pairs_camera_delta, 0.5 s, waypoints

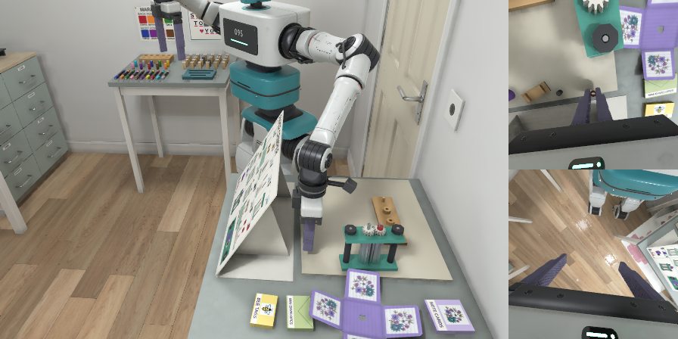R -287 -410 1324, 3 84 55, 61 42 -68, 128. L 138 188 971, 2 84 55, -12 55 -83, 13. Base. Camera 1539, -3 -84 -55

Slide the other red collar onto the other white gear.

R: position x=+0 y=+0 z=+0 | L: position x=+41 y=-76 z=-65 rotation rx=+0.1 ry=+0.2 rz=-0.2 grip=-4 | base forward=+0 left=+0 turn_left=+0.0
